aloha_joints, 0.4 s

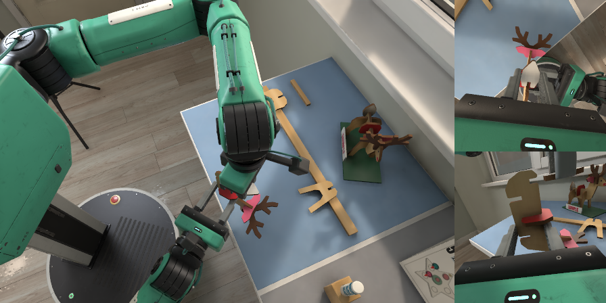R joints 31 21 -55 112 69 -23 152, 504 133 127, 26 97 -1, 97 -26 1, 45. L joints 92 36 -80 105 94 -99 54, 557 131 207, 1 -3 -100, -26 -96 2, 30. Torso joints 578. Base. Camera 612 -102 798, -17 45 -88, 96 26 -6
[1.602, 0.630, -1.396, 1.836, 1.643, -1.721, 0.949, 0.28, 0.547, 0.366, -0.954, 1.953, 1.208, -0.409, 2.650, 0.41, 0.578, 0.000, 0.000, 0.000]

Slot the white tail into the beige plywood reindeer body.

[1.601, 0.628, -1.398, 1.841, 1.657, -1.734, 0.959, 0.00, 0.547, 0.366, -0.955, 1.953, 1.208, -0.408, 2.649, 0.32, 0.578, 0.000, 0.000, 0.000]
